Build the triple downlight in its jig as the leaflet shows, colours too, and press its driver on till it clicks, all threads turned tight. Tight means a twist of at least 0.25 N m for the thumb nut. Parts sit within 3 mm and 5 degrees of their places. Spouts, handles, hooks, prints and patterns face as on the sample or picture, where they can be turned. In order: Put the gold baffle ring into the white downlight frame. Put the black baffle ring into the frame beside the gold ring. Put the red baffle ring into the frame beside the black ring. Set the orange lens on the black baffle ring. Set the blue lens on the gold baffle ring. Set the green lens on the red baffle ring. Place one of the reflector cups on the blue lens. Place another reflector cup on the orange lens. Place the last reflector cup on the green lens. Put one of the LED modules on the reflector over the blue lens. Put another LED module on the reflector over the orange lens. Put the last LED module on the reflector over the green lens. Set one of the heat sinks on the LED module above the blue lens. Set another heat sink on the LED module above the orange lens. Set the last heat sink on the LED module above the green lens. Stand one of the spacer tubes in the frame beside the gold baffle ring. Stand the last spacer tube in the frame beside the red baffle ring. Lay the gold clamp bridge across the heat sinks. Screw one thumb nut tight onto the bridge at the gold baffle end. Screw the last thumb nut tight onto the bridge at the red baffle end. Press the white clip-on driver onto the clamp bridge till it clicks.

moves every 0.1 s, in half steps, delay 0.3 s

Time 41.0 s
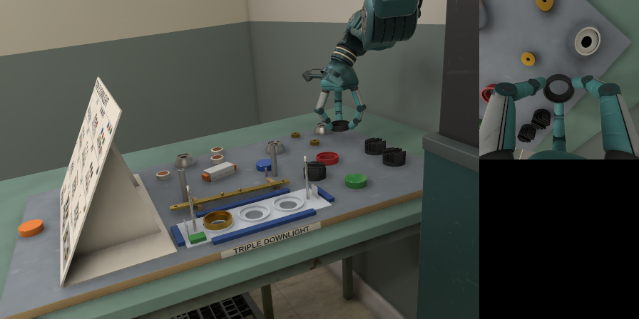C521 R554579512500600504592499540046t500468652i527516652m474515652e566517450

R403470444516474502500
R410470437514476503500
R415472431512476502500
R419474426511474504500
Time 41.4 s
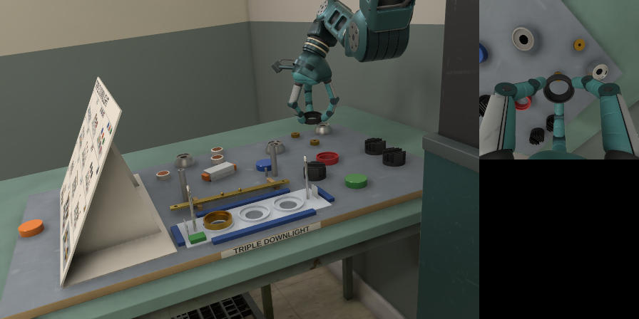C521 R533571504498599517583492555046t500468652i527516652m474515652e558523438

R421476420509474505500
R424478417507474505500i487491495
R428482412505474504500i487491495
R435490410501474503500i487491495
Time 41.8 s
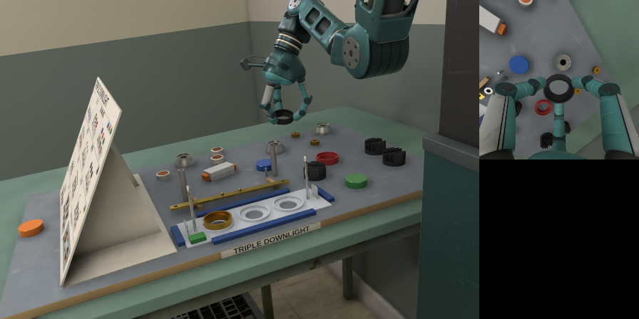C521 R515565490492596525572488569046t500468652i527516652m474515652e554527427

R445504406496474501500i487491495
R458520400492474497500i487491495
R472532396489474494500i487490495
R481534395486474493500i487490495
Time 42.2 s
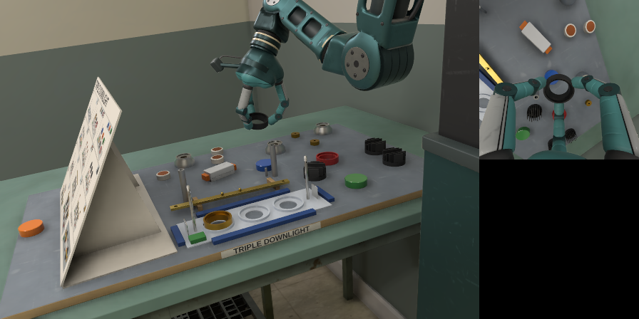C521 R500562471486595526558487580046t500468652i527516652m474515652e553529418

R488536393484476490500i487490495
R492538393485474488500i487490495
R498538395486472486500i487490495
R505538398484472486500i487490495
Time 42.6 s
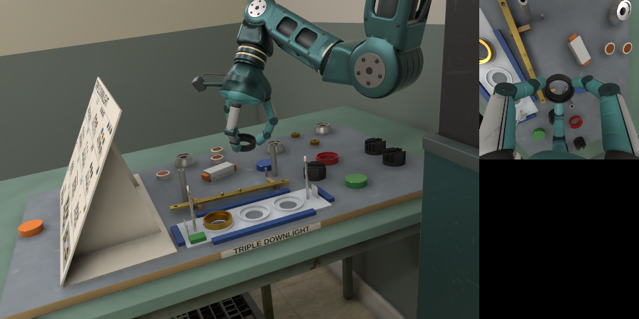C521 R494569449487598516542491591046t500468652i527516652m474515652e555530411

R513534417486476486500i487490495
R517530440488482487500i487490495
R514530469493490491500i487490495
R503530491497496497500i487490495
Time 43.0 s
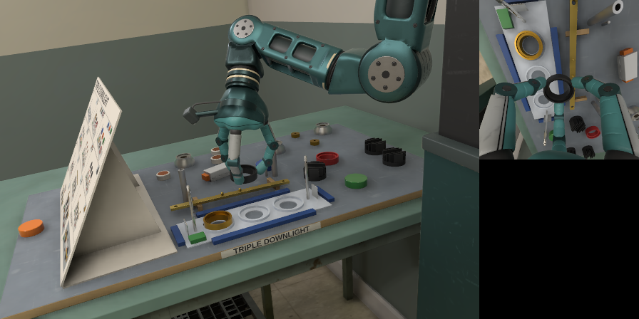C521 R495577427495600504523497597046t500468652i527516652m474515652e557530407

R500524500i487490495
R499512502i488490495
Ri488490495
Ri488490495
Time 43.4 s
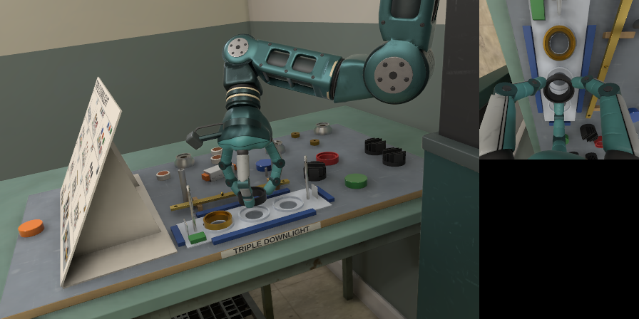C521 R497583421500600500516500599046t500468652i527516652m474515652e557530407

Ri488490495
Ri488490495m512492495
Ri488489495
Ri488489495
Ri488489495
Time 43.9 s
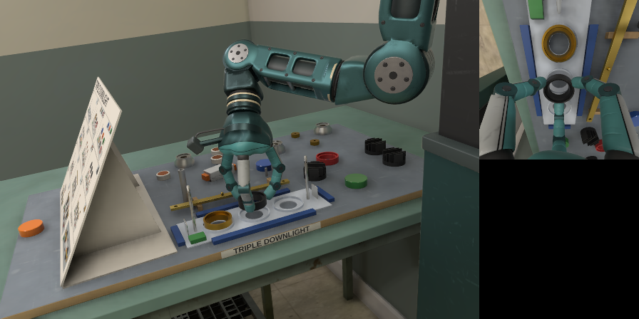C521 R497584421500600500516500599046t500468652i527516652m474515652e557530407

Ri488489495
R500502500i488489495
R500506500i488489495
R501510503499498502500i488489495
R501514503i488489495
R500514500i488489495
R500512500t500511496i488489495
R500512500i488489495
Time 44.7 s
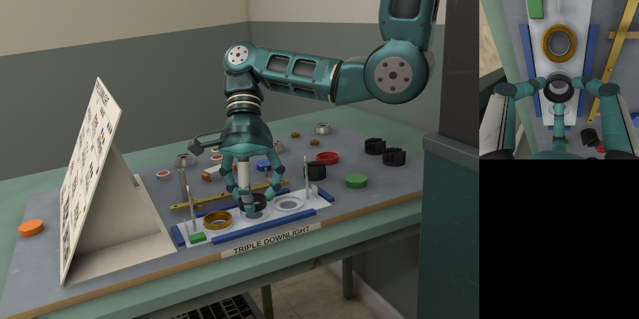C521 R497585421499600500515501599046t500468652i527516652m474515652e558530407

R500510500i488489495
R500508500i488489495
Ri488489495
Ri488489495
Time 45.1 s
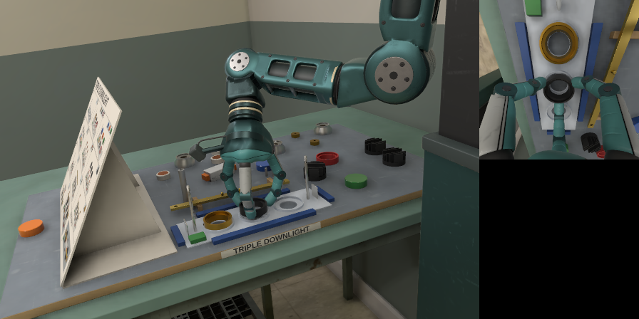C521 R497588421499600500515501599046t500468652i527516652m474515652e558530407

Ri488489495
Ri488489495
Rt500508498i491491497m509494497
R500500500t500503499i497497499m503498499
R500502500t500499500i501500500m499500500
Rt500499500m499501500
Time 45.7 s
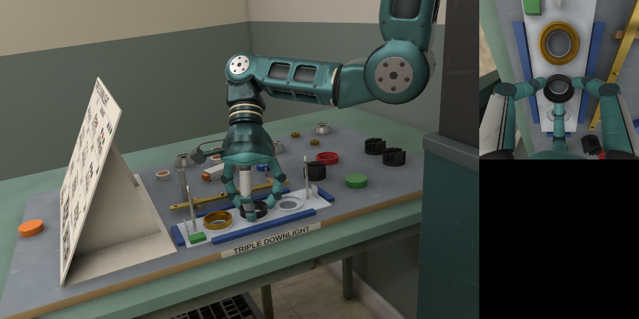C521 R497589421499600500515501599048t500467652i528516652m473516652e558530407

Rt500498500i501501500m498501500
Rt500498500i502501500m498501500
R500496500t500497500i503502500m497502500
R500486500
R500472500t500499500m497502500
R501460503500502500500t500499500i501501500
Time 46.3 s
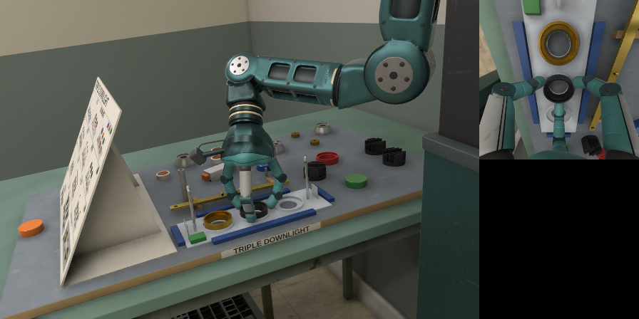C521 R497589421499600500515501599052t500465652i530517653m471517652e558530407

R502452511503506503500
R507452534507518509500
R514454556510528514500
R526452573512538515500
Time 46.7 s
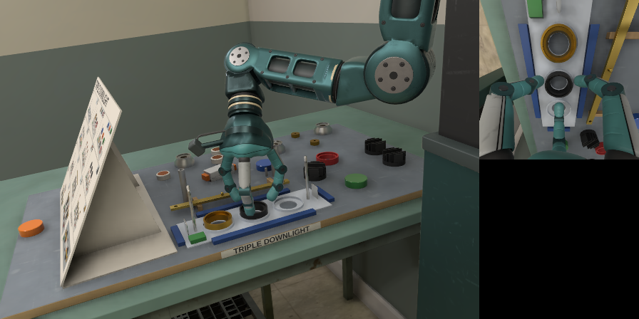C521 R497583422499600500516500599058t500463652i532519653m468519652e558530407

R539450580514544514500
R553456581512546509500
R564464581509548505500
R568478582504550501500
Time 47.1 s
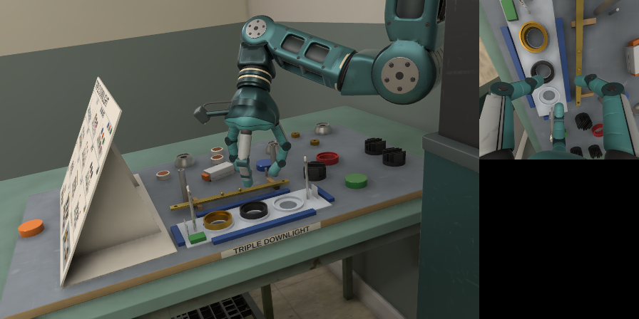C521 R501572435490599508538496592058t500462652i532519653m467519652e563531404

R572492584501550498500
R572508584495548496500
R573522580491546495500
R574534578487544495500
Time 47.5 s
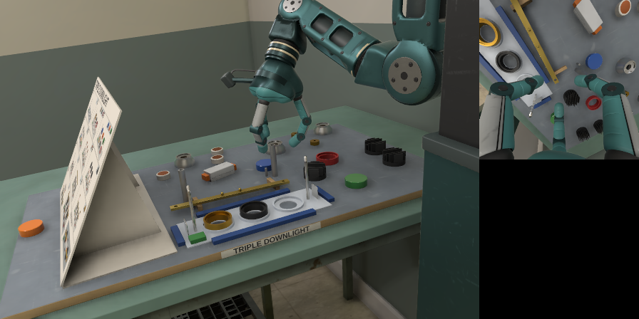C521 R514566452490598516568494573058t500462652i532519653m467519652e564531403

R574542572485540495500
R565542560484536496500
R553536547486530497500
R539528533490520498500
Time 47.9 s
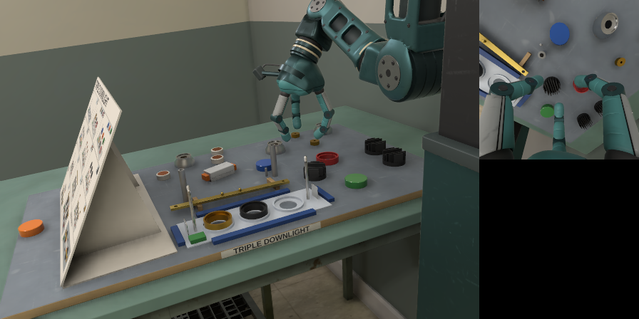C521 R530571468497599510588497548058t500462652i532519653m467519652e563530410

R528518523494514498500
R517510512498508499500
R507506505
R502502501
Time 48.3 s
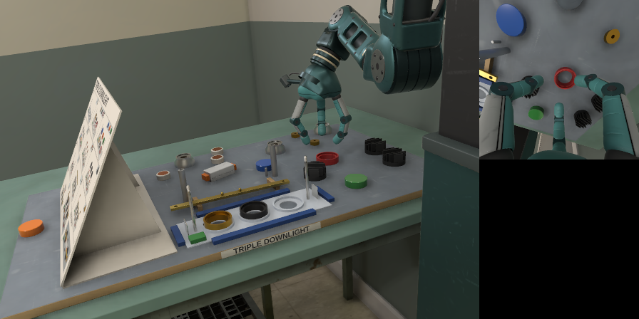C521 R540578477500600501595500531058t500462652i532519653m467519652e563530417

R500500500501500498500
hold
R500500500
R500502500
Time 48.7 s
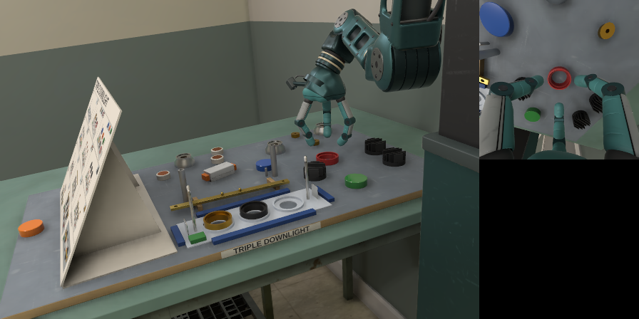C521 R542579478500600500596500528058t500462652i532519653m467519652e563529418

R500518500499502502500
R500536500
R502546501
R502544501
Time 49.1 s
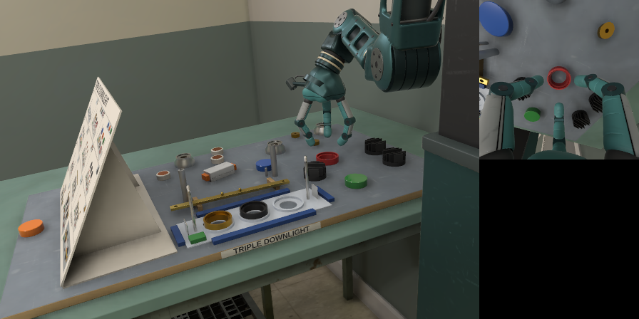C521 R542579478500600501596499528058t500462652i532519653m467519652e563530417

R500532500
R500516500
R500506500
hold
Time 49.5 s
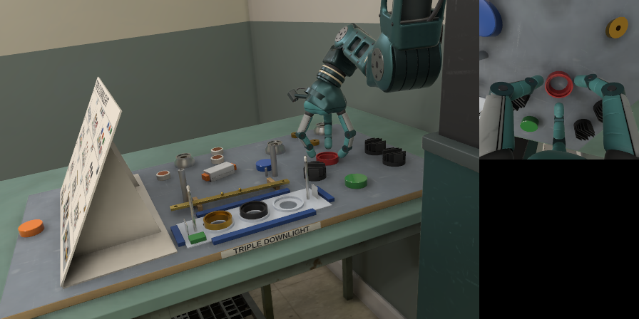C521 R542588478500600500596500527058t500462652i532519653m467519652e563530417

hold
R500502500t500504500i495497500m504497500
hold
hold
Rt500504500i495497500m504498500
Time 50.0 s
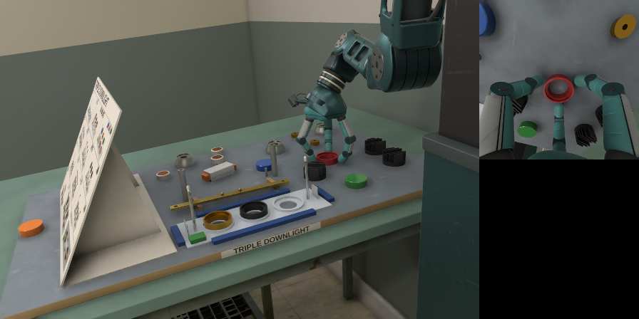C521 R542590478500600500596500527058t500462652i532519653m467519652e563530417

Rt500504500i499500500m504497500
Rt500501500i497498499m503498499
Rt500505499i492495497m508495497
Rt500509497i486492494m513493495
Rt500511496i485491494m514492494
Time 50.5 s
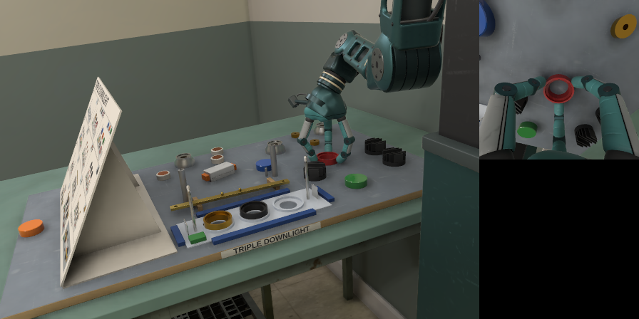C521 R542590478500600500596500527049t500467653i528516653m472516653e563530417

hold
R500498500i487492495
R500482500
R499462497
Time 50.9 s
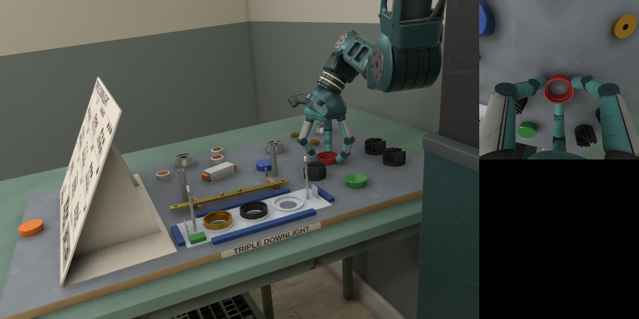C521 R542590478500600500596500527047t500468652i527515652m473516652e563530417

R488442491504496499500
R478434479508492501500
R461434454512486502500
R447440430514480503500
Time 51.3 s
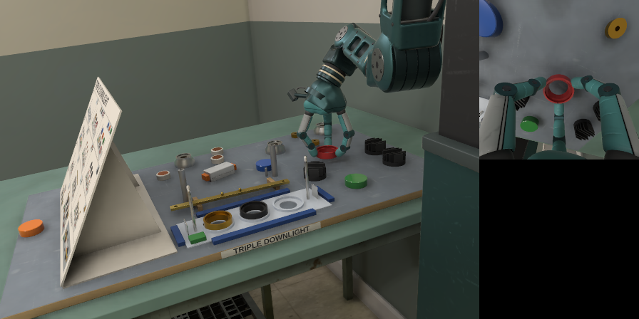C521 R541583478500600501596500528046t500468652i527515652m473516652e563530416

R440450414514476503500
R440458408511474504500
R437464409508474507500
R434466412503474510500
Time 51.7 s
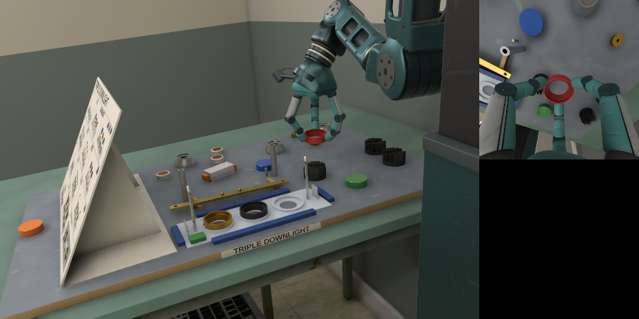C521 R531570465498599511591498541046t500468652i527515652m473516652e564531404

R431470415498474510500
R430476417494474511500
R441494410489474507500
R460516407483476500500
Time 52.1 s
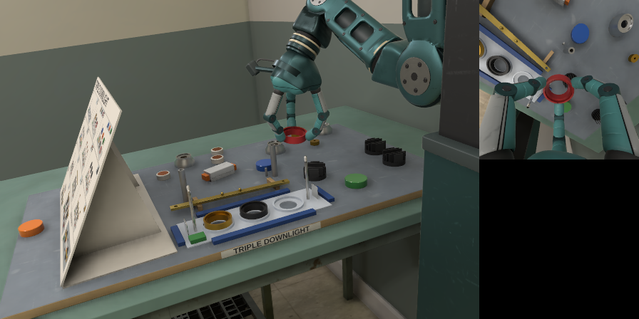C521 R517563447490599514582500557046t500468652i527515652m473516652e568530396

R490550422482482491500
R513576447485488484500
R523582485492492482500
R521570512497496484500
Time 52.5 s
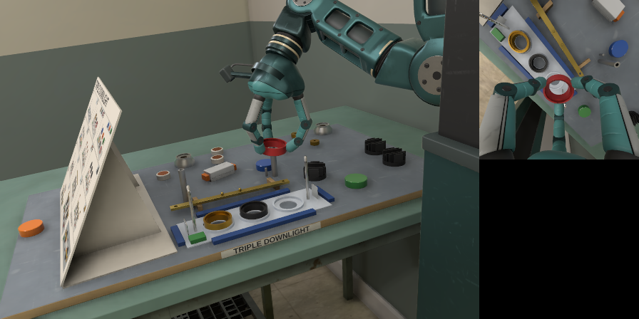C521 R509566428489599503572506569046t500468652i527515652m473516652e573530395

R513554517
R504540508
R499524502
R500512500
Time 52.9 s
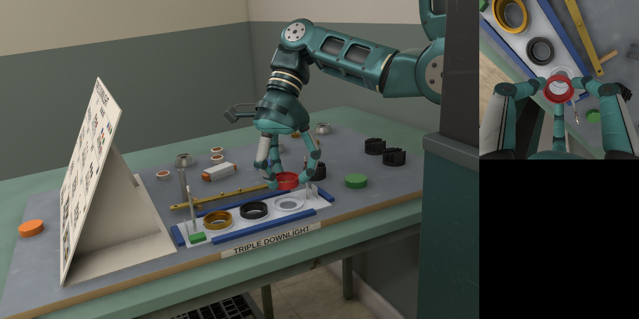C521 R513581427500600499570501572046t500468652i527515652m473516652e573530395

R500504500502500501500
hold
hold
hold
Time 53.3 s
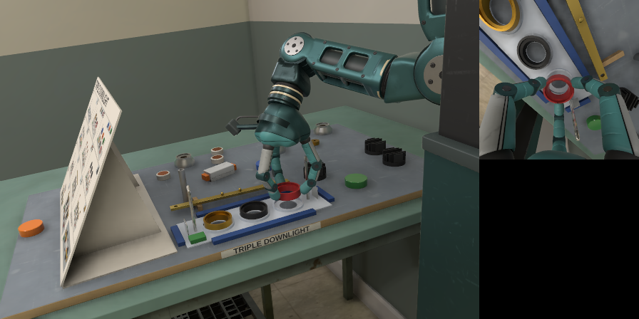C521 R513584428500600499570501572046t500468652i527515652m473516652e573530394

hold
R502504501
R502510501
R502514501
R500514500
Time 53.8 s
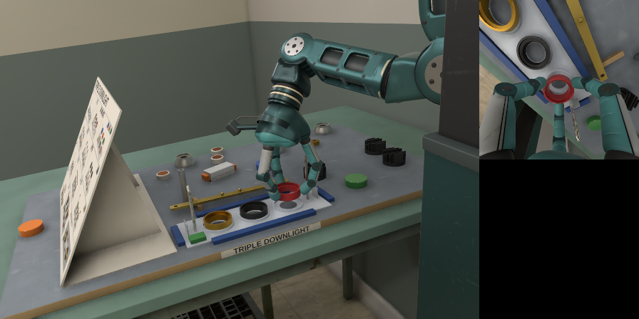C521 R513584428500600500570500572046t500468652i527515652m473516652e573530394

R500512500
R500512500
R500510500
R499506502
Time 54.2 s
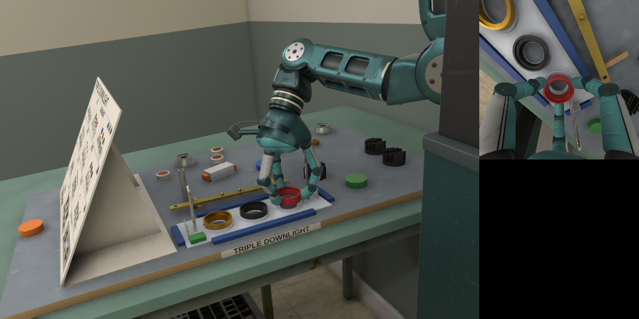C521 R514587428500600500570500572046t500468652i527515652m473516652e573530394

R500504500
hold
hold
hold
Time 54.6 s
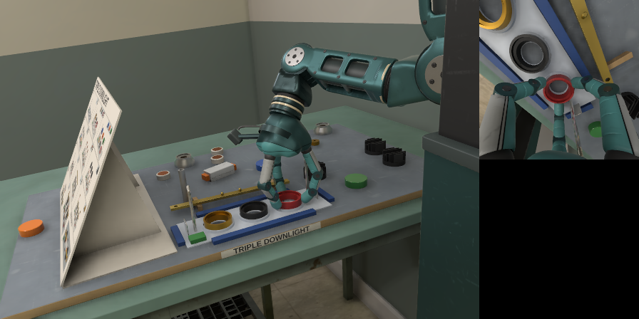C521 R514589428500600500570500572046t500468652i527515652m473516652e573530394

Rt500505499i493496498m507496498
R500502500t500499500i499500500m501500500
Ri501500500m499500500
Rt500499500i501501500m499501500
Rt500498500i502501500m498501500
R500496500t500497500i502501500m498501500
R500480500t500497500i502501500m498501500
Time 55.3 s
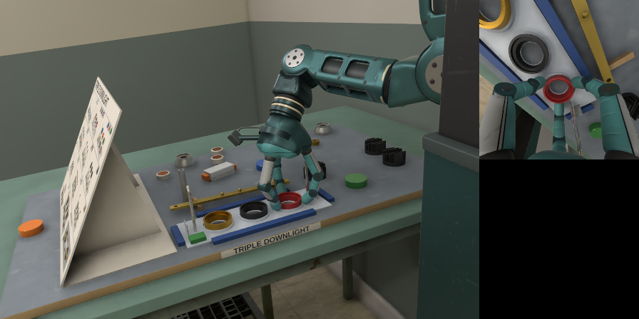C521 R514589428500600500570500572050t500466652i528516652m471517652e573530394

R500462500i503502500m497501500
R500442500
R499424502
R501410503498504499500
